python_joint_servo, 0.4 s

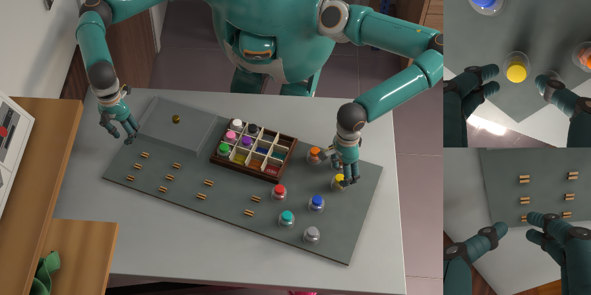R joints 104 55 -61 76 93 -98 -48, 596 -179 145, -1 8 -100, -5 100 8, 21, tips 0 -20 145, 12 19 146, -12 18 146. L joints 73 105 -56 119 -81 77 -95, 403 396 78, 0 0 -100, -66 -75 0, 42, tips 0 30 145, 12 -29 146, -12 -29 146. Torso joints 406. Base. Camera 1479 630 1577, -53 -30 -79, -45 89 -3
right.servo_j([1.823, 0.965, -1.065, 1.333, 1.623, -1.704, -0.840])
right.gripper.move(0.021)
right.move_thumb(0.000, -0.020, 0.145)
right.move_index(0.012, 0.019, 0.146)
right.move_middle(-0.012, 0.018, 0.146)
left.servo_j([1.283, 1.836, -0.971, 2.085, -1.408, 1.340, -1.663])
left.gripper.move(0.042)
left.move_thumb(0.000, 0.030, 0.145)
left.move_index(0.012, -0.029, 0.146)
left.move_middle(-0.012, -0.029, 0.146)
torso.move(0.406)
base.move(0.000, 0.000, 0.000)

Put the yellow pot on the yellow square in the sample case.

right.gripper.move(0.022)
right.move_thumb(0.000, -0.021, 0.145)
right.move_middle(-0.012, 0.019, 0.146)
left.servo_j([1.279, 1.834, -0.973, 2.090, -1.413, 1.335, -1.658])
left.gripper.move(0.040)
left.move_thumb(0.000, 0.028, 0.145)
left.move_index(0.012, -0.027, 0.146)
left.move_middle(-0.012, -0.027, 0.146)
